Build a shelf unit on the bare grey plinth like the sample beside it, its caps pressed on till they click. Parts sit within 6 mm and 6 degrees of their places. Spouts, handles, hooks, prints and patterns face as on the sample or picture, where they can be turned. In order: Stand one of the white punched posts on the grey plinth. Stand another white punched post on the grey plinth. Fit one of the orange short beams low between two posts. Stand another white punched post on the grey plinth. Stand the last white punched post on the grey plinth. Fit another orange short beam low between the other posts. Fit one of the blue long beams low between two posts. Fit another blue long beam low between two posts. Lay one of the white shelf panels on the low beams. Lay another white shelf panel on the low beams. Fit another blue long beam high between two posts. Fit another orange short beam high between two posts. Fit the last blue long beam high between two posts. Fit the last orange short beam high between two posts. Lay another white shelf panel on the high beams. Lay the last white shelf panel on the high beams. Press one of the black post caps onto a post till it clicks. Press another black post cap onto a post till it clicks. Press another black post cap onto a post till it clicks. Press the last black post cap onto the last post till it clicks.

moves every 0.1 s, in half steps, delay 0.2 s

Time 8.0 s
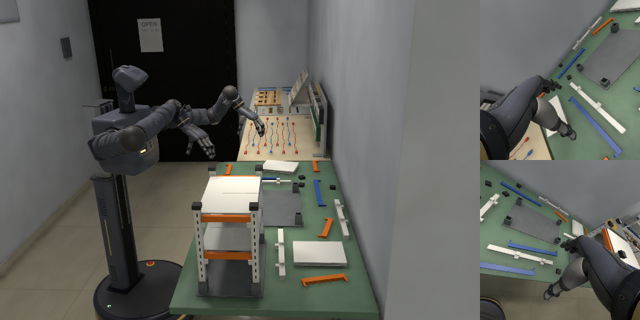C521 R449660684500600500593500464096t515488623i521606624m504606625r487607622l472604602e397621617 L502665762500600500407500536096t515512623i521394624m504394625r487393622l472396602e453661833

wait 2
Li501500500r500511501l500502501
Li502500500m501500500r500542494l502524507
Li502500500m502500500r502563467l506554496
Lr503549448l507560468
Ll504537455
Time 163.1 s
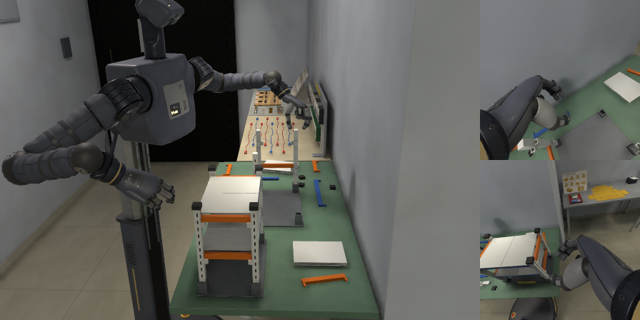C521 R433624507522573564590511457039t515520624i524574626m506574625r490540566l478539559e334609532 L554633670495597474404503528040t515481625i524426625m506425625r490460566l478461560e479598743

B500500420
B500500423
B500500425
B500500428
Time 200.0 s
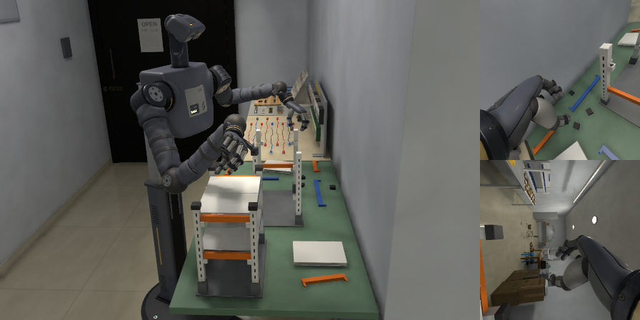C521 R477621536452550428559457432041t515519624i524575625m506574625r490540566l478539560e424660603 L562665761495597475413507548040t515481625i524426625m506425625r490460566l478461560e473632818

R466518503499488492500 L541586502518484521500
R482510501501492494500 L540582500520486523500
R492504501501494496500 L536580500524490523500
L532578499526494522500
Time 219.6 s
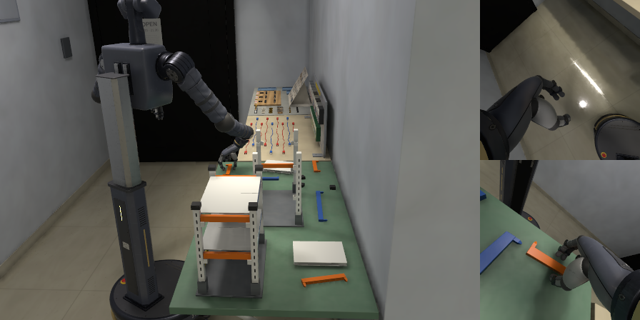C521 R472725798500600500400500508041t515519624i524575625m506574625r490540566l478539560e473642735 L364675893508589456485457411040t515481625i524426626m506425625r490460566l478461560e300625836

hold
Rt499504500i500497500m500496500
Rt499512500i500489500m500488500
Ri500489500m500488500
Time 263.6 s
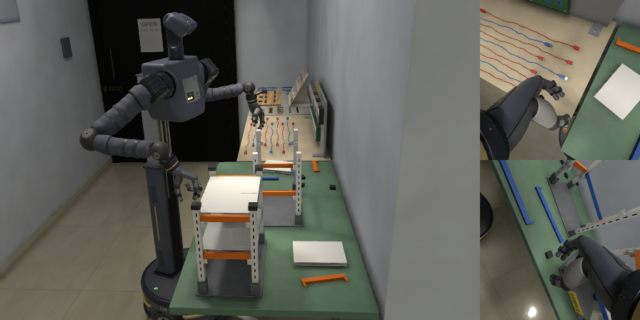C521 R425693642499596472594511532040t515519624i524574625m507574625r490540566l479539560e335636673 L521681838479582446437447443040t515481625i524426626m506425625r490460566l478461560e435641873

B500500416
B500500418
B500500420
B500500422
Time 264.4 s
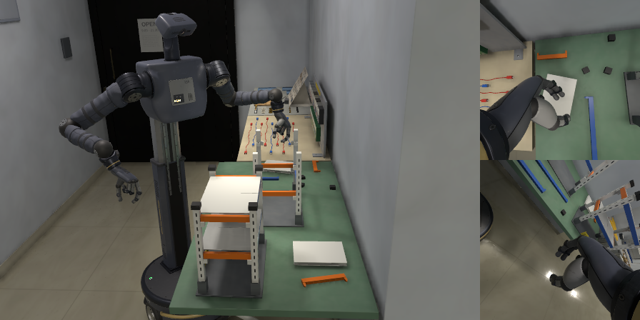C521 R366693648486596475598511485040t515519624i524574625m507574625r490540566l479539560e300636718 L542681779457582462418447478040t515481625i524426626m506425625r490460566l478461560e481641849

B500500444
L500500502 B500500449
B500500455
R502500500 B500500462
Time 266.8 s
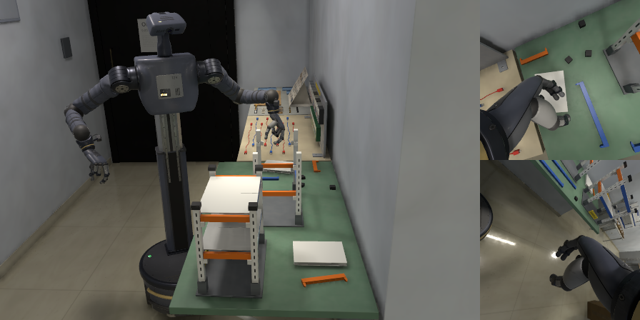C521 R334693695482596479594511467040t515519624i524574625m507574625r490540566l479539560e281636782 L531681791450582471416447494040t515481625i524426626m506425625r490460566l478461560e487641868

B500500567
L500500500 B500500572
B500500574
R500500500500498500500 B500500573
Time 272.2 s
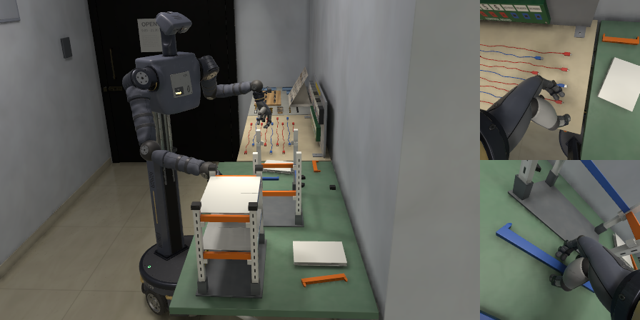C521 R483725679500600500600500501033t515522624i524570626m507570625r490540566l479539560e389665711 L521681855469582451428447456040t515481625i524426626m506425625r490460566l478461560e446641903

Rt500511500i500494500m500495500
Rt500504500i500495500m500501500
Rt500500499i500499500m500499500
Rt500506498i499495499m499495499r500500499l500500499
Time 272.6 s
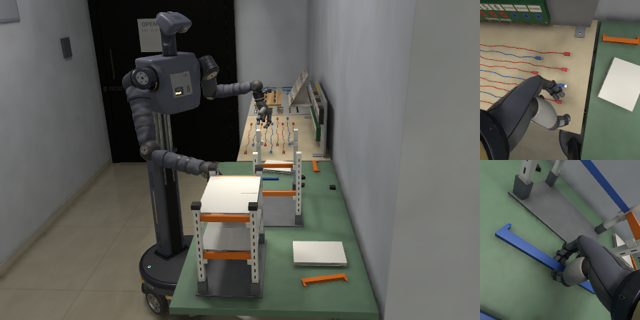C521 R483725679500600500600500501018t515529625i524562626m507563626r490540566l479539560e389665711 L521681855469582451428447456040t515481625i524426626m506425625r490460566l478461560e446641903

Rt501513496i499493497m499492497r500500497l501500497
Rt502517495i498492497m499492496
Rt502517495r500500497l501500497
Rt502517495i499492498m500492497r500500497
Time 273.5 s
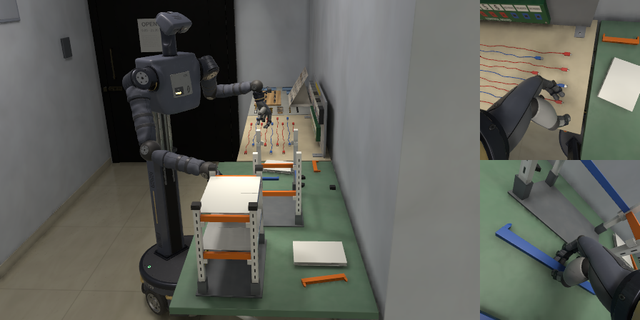C521 R483725679500600500600500501015t515530624i524560625m506560625r491540559l479539554e389665711 L521681855469582451428447456040t515481625i524426626m506425625r490460566l478461560e446641903

R500498500
R500492500r499501499l500501498
R498482502
R496468503
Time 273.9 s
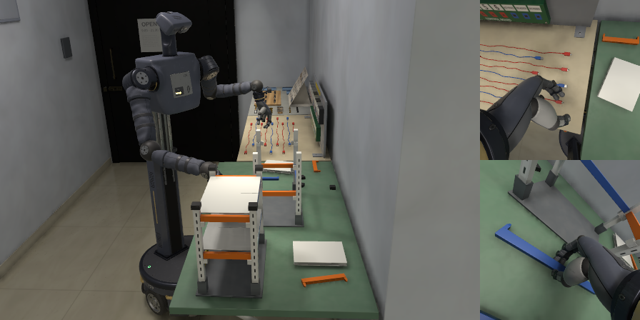C521 R483724679500600500600500501015t515530624i524560626m506560625r490541557l478541552e389665711 L521681855469582451428447456040t515481625i524426626m506425625r490460566l478461560e446641903

R494456503i498492497r500501499l500501499
R495452505496496499500
R493458509488488498500
R491464509480482499500
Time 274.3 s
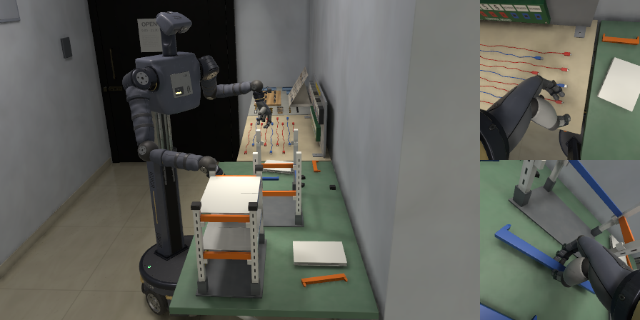C521 R482716679501600498600499502015t515530624i523560625m506560625r490542556l478542551e386665710 L521681855469582451428447456040t515481625i524426626m506425625r490460566l478461560e446641903

R491464508475478498500
R491464508473474498500
R491466508471474499500
R491466508471474499500
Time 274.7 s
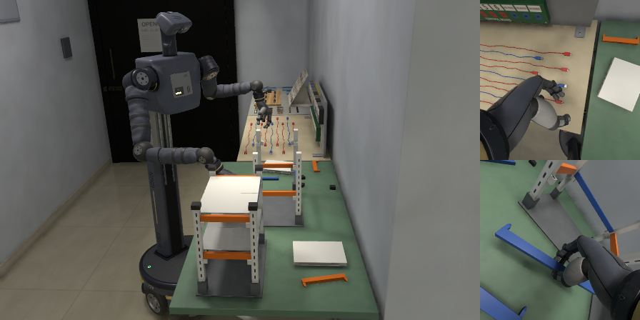C521 R480708681504598479598500521015t515530624i523560625m506560625r490542556l478542550e381665708 L521681855469582451428447456040t515481625i524426626m506425625r490460566l478461560e446641903

R491466508473474498500
R489466506474474500500
R489468508472476500500
R489468506472476500500e480494491
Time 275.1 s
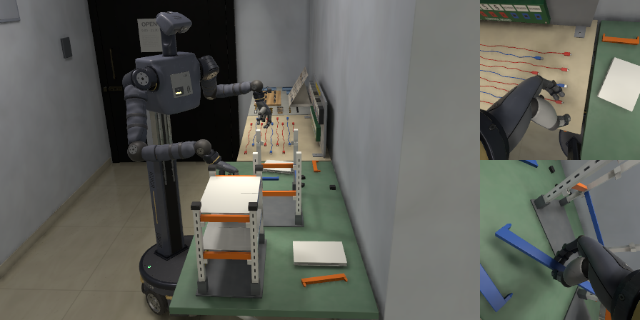C521 R478701681510592462593505537015t515530624i523560625m506560625r490542556l478542550e376663705 L521681855469582451428447456040t515481625i524426626m506425625r490460566l478461560e446641903

R489470506472474500500
R491470506472474500500
R492474503474474500500
R494476503474474502500
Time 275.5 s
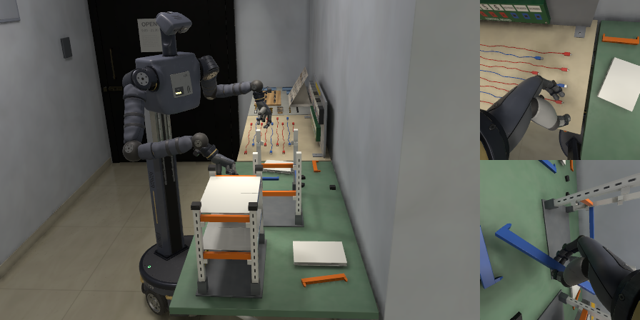C521 R476694682519582446584515552015t515530624i523560625m506560625r490542556l478542550e371661702 L521681855469582451428447456040t515481625i524426626m506425625r490460566l478461560e446641903

R494480503472476502500
R497482505472476502500
R497482505472474502500
R498484502472474502500
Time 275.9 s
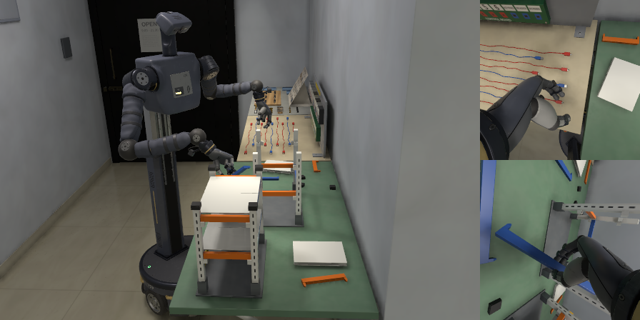C521 R476689683530568433572530563015t515530624i523560625m506560625r490542556l478542550e368658699 L521681855469582451428447456040t515481625i524426626m506425625r490460566l478461560e446641903

R500488500474474502500
R500490502474474502500
R500492502472474502500
R502492502472474502500
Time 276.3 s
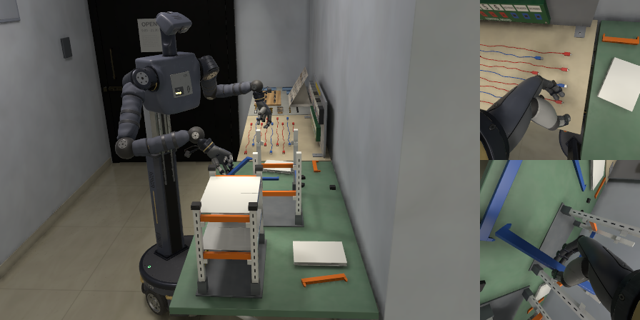C521 R476686683541556428560543568015t515530624i523560625m506560625r490542556l478542550e366655695 L521681855469582451428447456040t515481625i524426626m506425625r490460566l478461560e446641903

R504494501474474502500
R504496501474474504500
R504496499474474504500
R506496499474472502500
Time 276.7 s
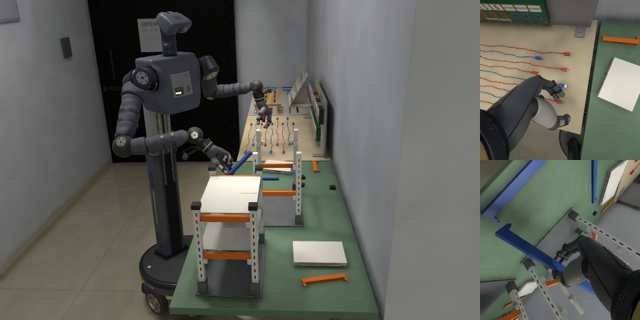C521 R477684683554542428545558568015t515530624i523560625m506560625r490542556l478542550e365652692 L521681855469582451428447456040t515481625i524426626m506425625r490460566l478461560e446641903

R506498501474472502500
R506498501474474502500
R506498501474474502500
R508498501474472502500
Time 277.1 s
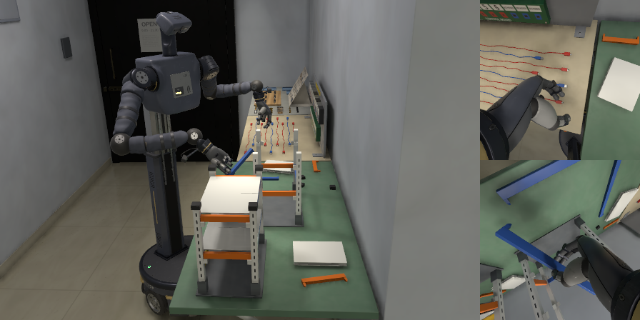C521 R480683683570528434529574561015t515530624i523560625m506560625r490542556l478542550e364648689 L521681855469582451428447456040t515481625i524426626m506425625r490460566l478461560e446641903

R510498500474472502500
R512498500474472502500
R512498500474472502500
R512500502474472502500
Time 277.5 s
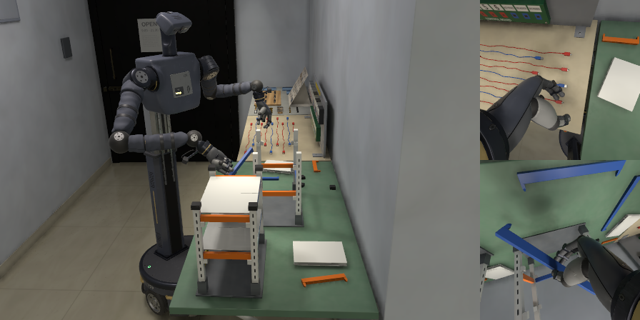C521 R483682684582517446515585550015t515530624i523560625m506560625r490542556l478542550e364645686 L521681855469582451428447456040t515481625i524426626m506425625r490460566l478461560e446641903

R514502502476472502500
R516500501476472502500
R516502501474472500500
R516502501474472500500
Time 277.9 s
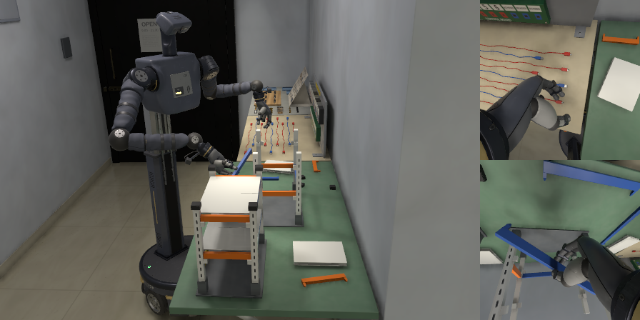C521 R486682685591510459506593537015t515530624i523560625m506560625r490542556l478542550e366641683 L521681855469582451428447456040t515481625i524426626m506425625r490460566l478461560e446641903

R516502499476472500500
R518502499476472500500
R518504501475472498500
R518506501475472498500
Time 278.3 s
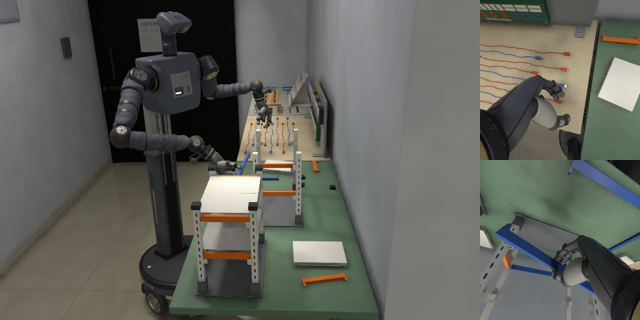C521 R490683685598503481500599517015t515530624i523560625m506560625r490542556l478542550e369637680 L521681855469582451428447456040t515481625i524426626m506425625r490460566l478461560e446641903

R518508499475474498500t500516495r500501500
R522510500482480499500
R527516504490490500500
R525516504496496501500
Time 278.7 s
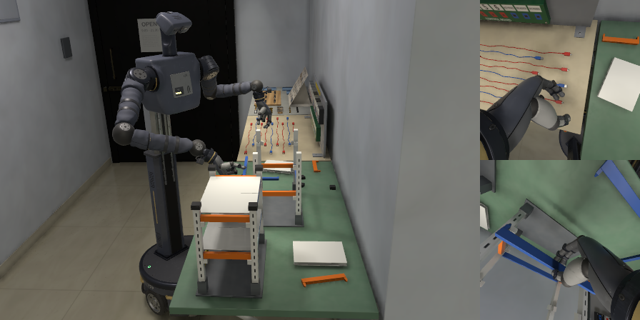C521 R494684686600500496500600502015t514530624i523560625m506560625r490543556l478542550e373634678 L521681855469582451428447456040t515481625i524426626m506425625r490460566l478461560e446641903

R516512501
R508506499
hold
R500500500
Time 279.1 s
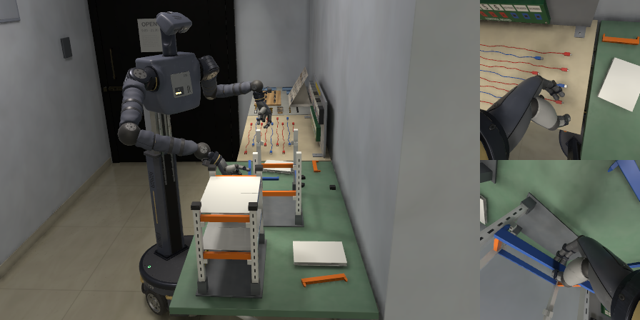C521 R498687686600500498500600500015t514530624i523560625m506560625r490543556l478542550e378635679 L521681855469582451428447456040t515481625i524426626m506425625r490460566l478461560e446641903

Re497510505
hold
hold
hold
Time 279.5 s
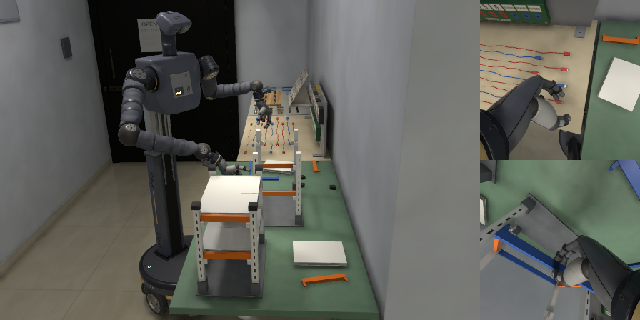C521 R498687686600501498499600500015t514530624i523560625m506560625r490543556l478542550e377636680 L521681855469582451428447456040t515481625i524426626m506425625r490460566l478461560e446641903

hold
R502498502
R505498503502498500500
R509498503504496501500
R512498502504496501500
R516500501502496500500
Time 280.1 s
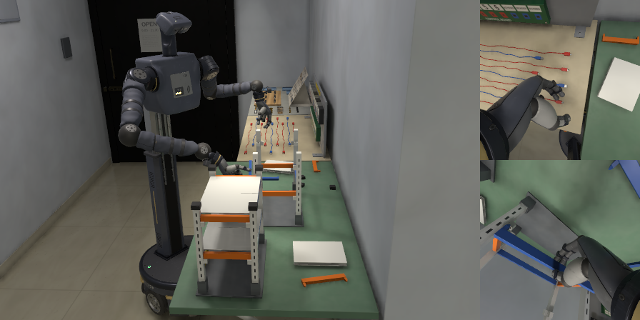C521 R500687687600501500499600502015t514530624i523560625m506560625r490543556l478542550e379635679 L521681855469582451428447456040t515481625i524426626m506425625r490460566l478461560e446641903

R516500499
R511500494
R509498491
R511500490500504500500t502516495
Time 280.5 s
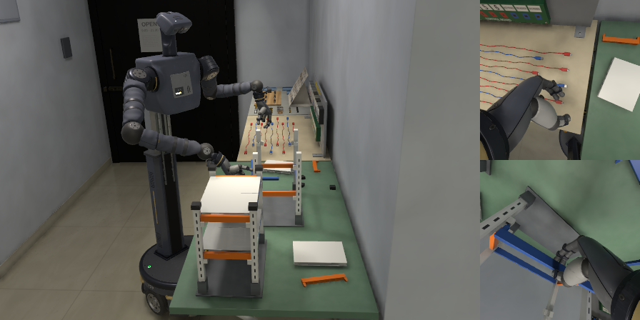C521 R503687687600501501499600503015t514530624i523560625m506560625r490543556l478542550e382633678 L521681855469582451428447456040t515481625i524426626m506425625r490460566l478461560e446641903

R514500496500506500500
R512500502500508502500
R511500506500510500500
R507506507
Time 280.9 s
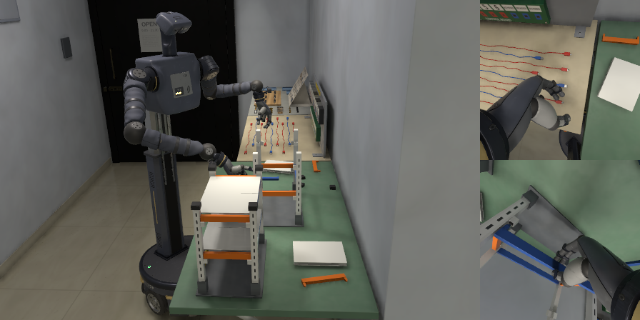C521 R505687685600501498499600503015t515530624i523560625m506560625r490543556l478542550e384635679 L521681855469582451428447456040t515481625i524426626m506425625r490460566l478461560e446641903

R502512502
R500512502
R500510502
hold
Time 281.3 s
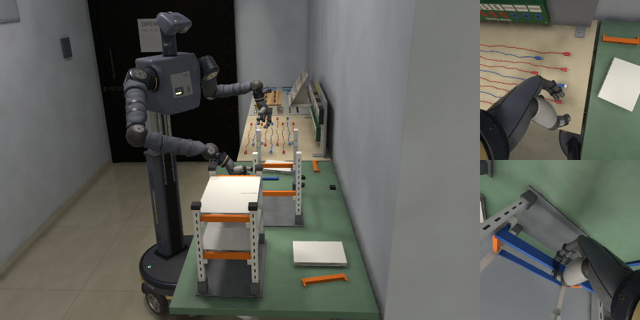C521 R506689686600501495499600503015t515530624i523560625m506560625r490543556l478542550e385638681 L521681855469582451428447456040t515481625i524426626m506425625r490460566l478461560e446641903

hold
hold
R500498500
R500494500
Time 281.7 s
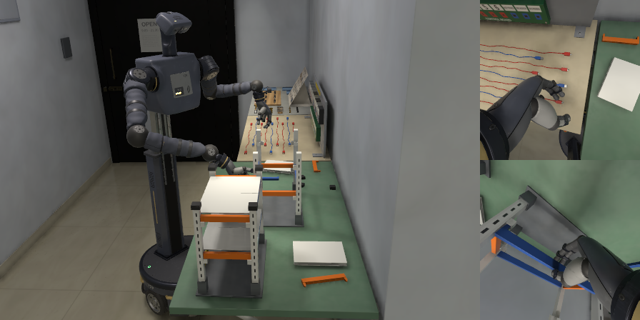C521 R506690686600501495499600503015t515530624i523560625m506560625r490543556l478542550e385638682 L521681855469582451428447456040t515481625i524426626m506425625r490460566l478461560e446641903

R500488500
R500484500
R500488500498502500500
R500492502496504503500
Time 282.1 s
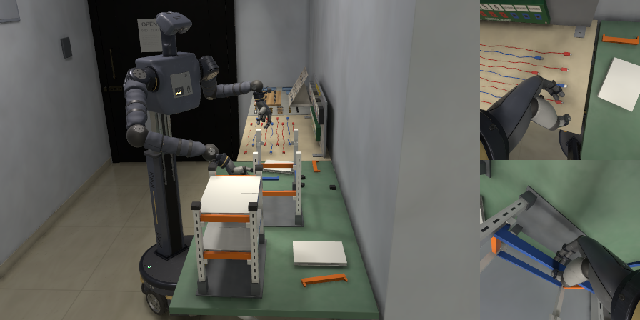C521 R506688686600501495499600503015t515530624i523560625m506560625r490543556l478542550e385637681 L521681855469582451428447456040t515481625i524426626m506425625r490460566l478461560e446641903

R500498502495506505500
R500502502495506507500
R500508502
R500510500
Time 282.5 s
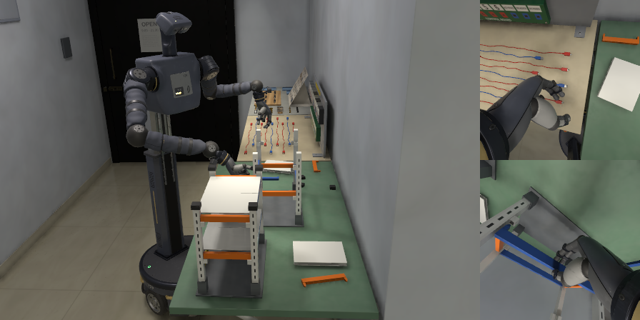C521 R506687686600503491497600500015t515530624i523560625m506560625r490543556l478542550e386638682 L521681855469582451428447456040t515481625i524426626m506425625r490460566l478461560e446641903

R500512500
R500510500
hold
hold
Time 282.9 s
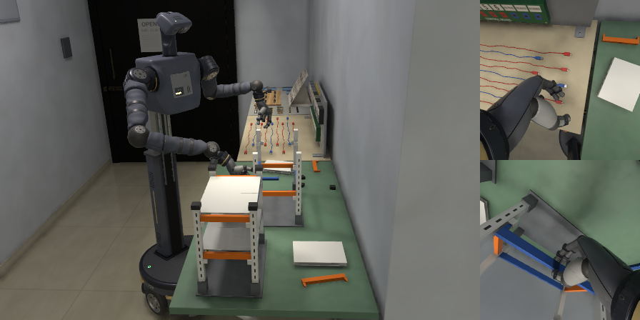C521 R507689686599504491495600499015t515530624i523560625m506560625r490543556l478542550e386639682 L521681855469582451428447456040t515481625i524426626m506425625r490460566l478461560e446641903

hold
R498502500502498498500
R498506500
R498512500502498498500
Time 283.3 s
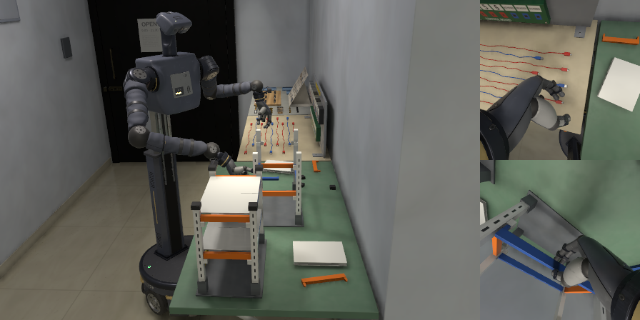C521 R507690686600504491496600500015t515530624i523560625m506560625r490543556l478542550e386639682 L521681855469582451428447456040t515481625i524426626m506425625r490460566l478461560e446641903

R500514500
R500512500
R500508500
R498504500
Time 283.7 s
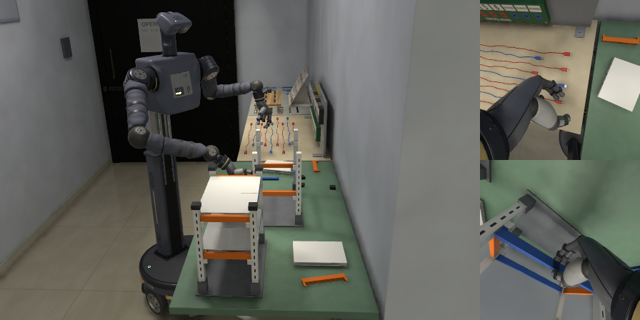C521 R507693686600503492497600501015t515530624i523560625m506560625r490543556l478542550e386640683 L521681855469582451428447456040t515481625i524426626m506425625r490460566l478461560e446641903

hold
hold
hold
Rt501508498i500496499m500496498
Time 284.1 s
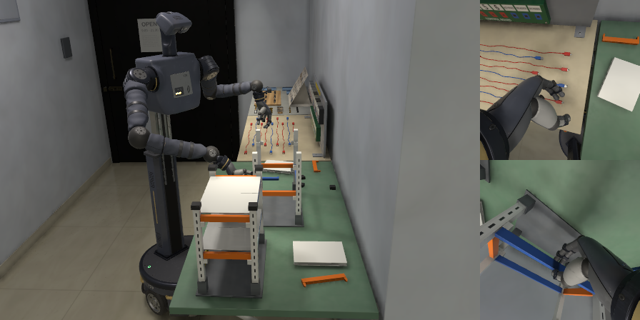C521 R507693686600503492497600500015t515530624i523560625m506560625r490543556l478542550e386640683 L521681855469582451428447456040t515481625i524426626m506425625r490460566l478461560e446641903

Rt500501500i500501500m500501500
Rt500499500i500502500m500502500
Rt500498500i500503500m500503500
Rt500497500i500504500m500504500
Rt500493500i500509500m500509500r500499502l500499501
Rt500491500i500511500m500511500r500500504l501498505
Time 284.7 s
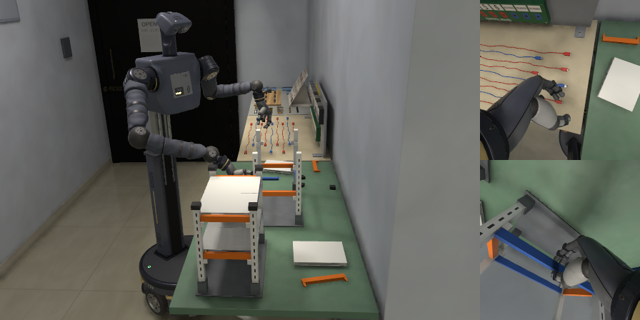C521 R506693686600503492497600501022t515526624i524563625m507564625r490543556l478542550e386640683 L521681855469582451428447456040t515481625i524426626m506425625r490460566l478461560e446641903

Rt500495500r500499504l500499504
Rr500497504l501498504
Rr500498504l500499504
Rr500499505l501499504
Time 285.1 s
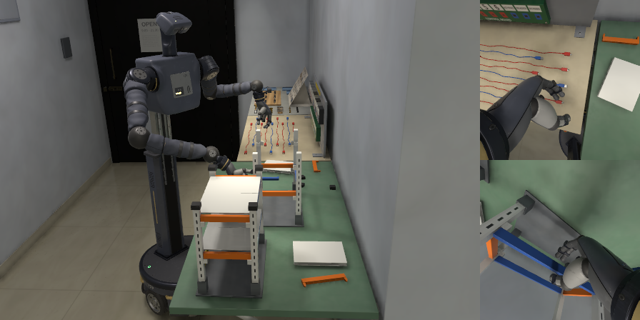C521 R506693686600503492497600501040t515519624i524574625m507574625r490542560l478540555e386640683 L521681855469582451428447456040t515481625i524426626m506425625r490460566l478461560e446641903

hold
hold
Rl500500501
hold
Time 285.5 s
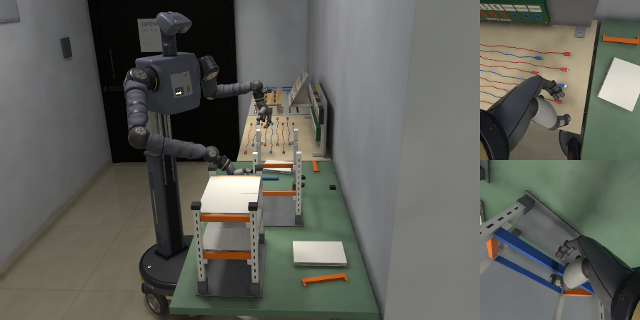C521 R506693686600503492497600501040t515519624i524574625m507574625r490540566l479539560e386640683 L521681855469582451428447456040t515481625i524426626m506425625r490460566l478461560e446641903

hold
R498500500 L501500494500498502500
R492500499 L504500485503496504500
R482502499 L510500474507492505500
R474502502 L514502463509486509500
R468500505506504499500 L522504448512482510500
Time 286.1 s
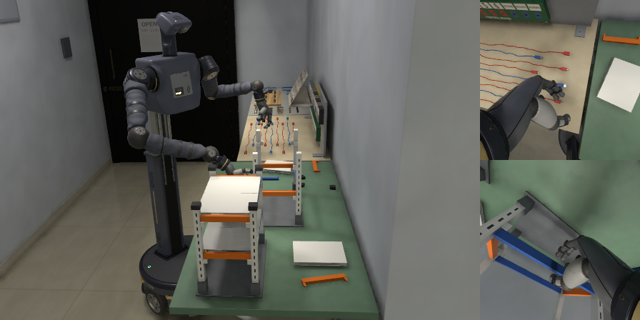C521 R505693686600503492497600501040t515519624i524574625m507574625r490540566l479539560e384640683 L522682852469582452431446452040t515481625i524426626m506425625r490460566l478461560e450641903

R465496512514506498500 L526506437514482512500
R472492525518508497500 L533510430516480512500
R480488540522510497500 L537514427518478509500e619480471
R488486549522510498500 L542518431521476505500e625458472
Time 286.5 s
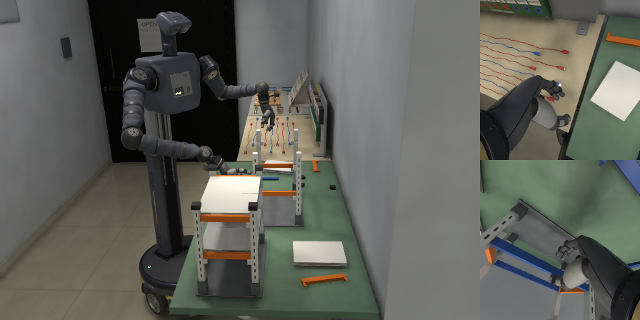C521 R497692690599503487499599511040t515519624i524574625m507574625r490540566l479539560e377642683 L529684837469585457445447436040t515481625i524426626m506425625r490460566l478461560e470642899

R492484552520510499500 L542526436522474500500e620456463
R496482553522510498500 L542538445522474497500e592490443
R495482556522510498500 L538550449521476493500
R494480562526510498500 L533566450519478491500
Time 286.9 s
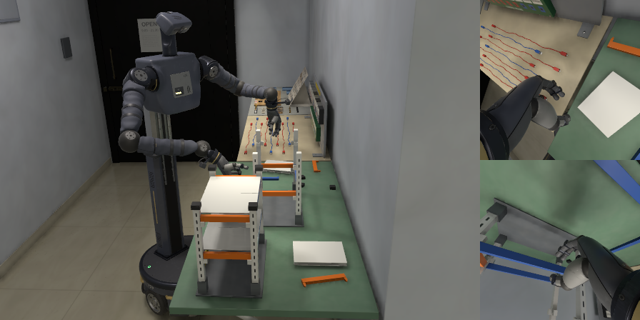C521 R496689699598504481501597525040t515519624i524574625m507574625r490540566l479539560e375646686 L537689826475591466457458420040t515481625i524426626m506425625r490460566l478461560e494636890

R493478568528512500500 L531576453518480487500
R493474572531514501500e501536534 L526574459518482485500
R494474574531514501500 L519566467516484483500
R493476570529514501500 L511554478510488488500
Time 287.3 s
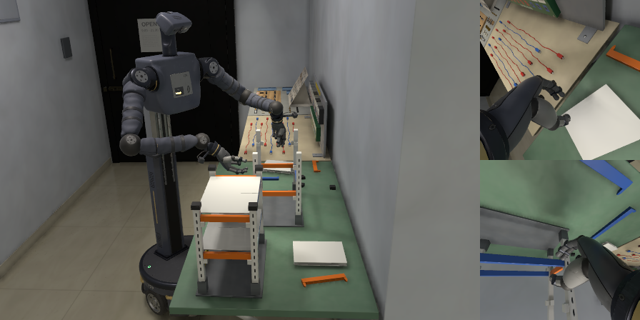C521 R494684715596510473505588547040t515519624i524574625m507574625r490540566l479539560e374652692 L545706816490597478468475408040t515481625i524426626m506425625r490460566l478461560e499648872

R494478564525512502500 L506542487505494493500
R495478559522510500500 L503528493
R495480559523510502500 L500518498502498498500
R494482552521510503500 L500510498
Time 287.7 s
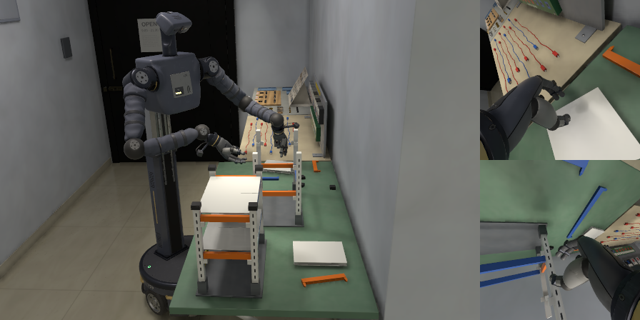C521 R493679729593517467508578562040t515519624i524574625m507574625r490540566l479539560e376659699 L547714813495598481471480406040t515481625i524426626m506425625r490460566l478461560e498653865

R495484543518508501500 L500504498500500500500
R498486537516508501500
R497490529517508503500
R499492518512506502500
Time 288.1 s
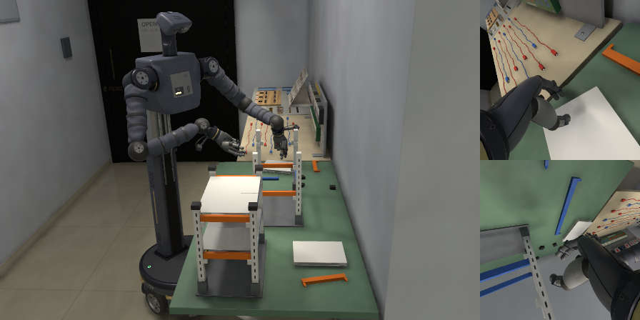C521 R492677737590523464511570571040t515519624i524574625m507574625r490540566l479539560e378663706 L547715813495598481472481406040t515481625i524426626m506425625r490460566l478461560e498654864

R499498508509504503500
R501500504506502501500
R500500500
hold
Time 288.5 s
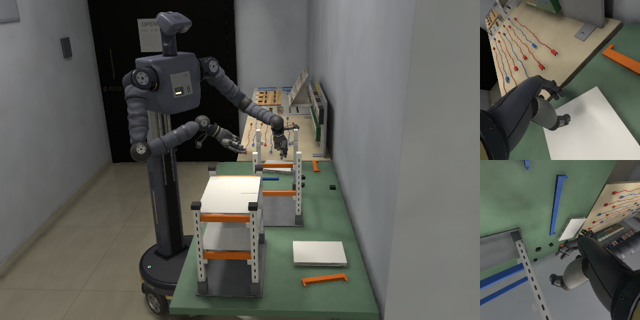C521 R492676740589527463513564576040t515519624i524574625m507574625r490540566l479539560e379664708 L547715813495598481472481406040t515481625i524426626m506425625r490460566l478461560e498654864

hold
L498498500494500501500
L498498500490500504500
L498498500485500505500
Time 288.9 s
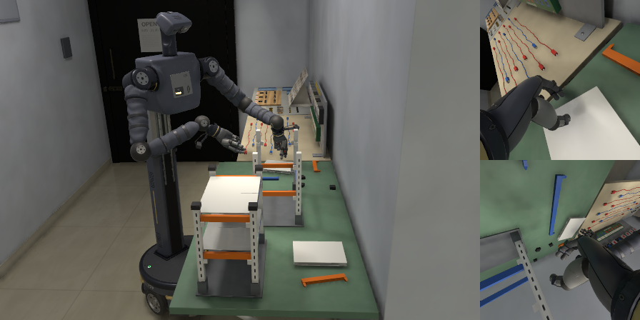C521 R492676740589527463513564576040t515519624i524574625m507574625r490540566l479539560e379664708 L547715813495598480472479406040t515481625i524426626m506425625r490460566l478461560e497654865

L500498500479500507500
L500498500477500508500
L500500500479500507500
L498508498485500505500
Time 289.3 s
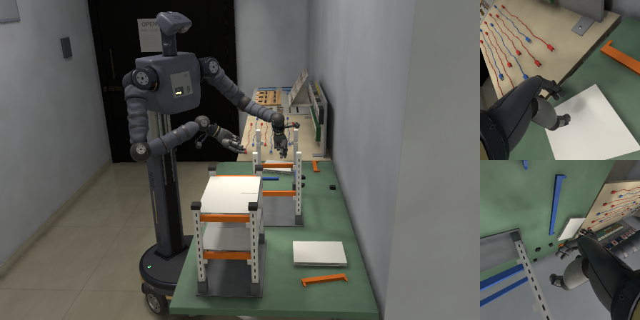C521 R492676740589527463513564576040t515519624i524574625m507574625r490540566l479539560e379664708 L547715812490594466473465410040t515481625i524426626m506425625r490460566l478461560e496653869

L498518498490500502500
L498530500e498502500
L500534500
L502526500
